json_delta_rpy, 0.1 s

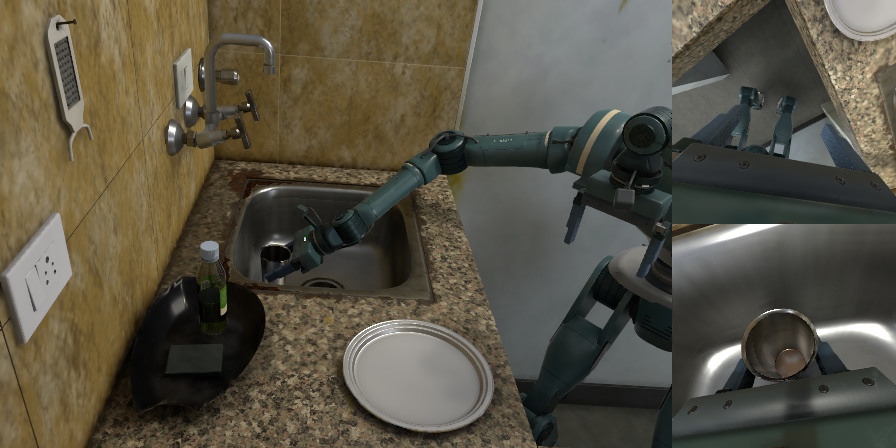R 520 -691 755, 58 -58 -58, -70 -71 1, 67. L 347 -63 1059, 0 0 -100, 0 -100 0, 110. Camera 1224 161 1554, -62 -58 -52, -71 70 7

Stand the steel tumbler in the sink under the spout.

{"right": {"position": {"x": -0.1, "y": -0.3, "z": -0.5}, "grip": 0.52}}
